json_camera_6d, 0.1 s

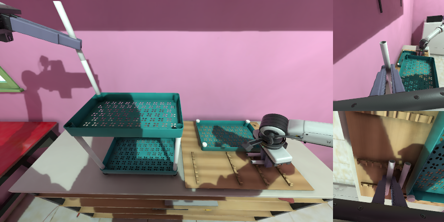R 446 229 496, 42 70 57, 2 -63 77, 14. L -257 -192 315, 83 8 56, 41 58 -70, 13. Base. Head 0 40. Camera 519, 0 -77 -64
{"right": {"position": [0.446, 0.229, 0.496], "rotation": [-0.905, 0.319, 0.281, 0.016, -0.634, 0.773], "gripper": 0.014}, "left": {"position": [-0.257, -0.192, 0.315], "rotation": [0.384, -0.808, -0.447, 0.414, 0.583, -0.699], "gripper": 0.013}, "base": [0.000, 0.000, 0.000], "head": [0.001, 0.691]}

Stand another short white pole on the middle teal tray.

{"right": {"position": [0.445, 0.228, 0.496], "rotation": [-0.905, 0.320, 0.281, 0.016, -0.633, 0.774], "gripper": 0.000}, "left": {"position": [-0.257, -0.181, 0.325], "rotation": [0.407, -0.812, -0.419, 0.414, 0.573, -0.708], "gripper": 0.000}, "base": [0.000, 0.000, 0.000], "head": [0.001, 0.691]}
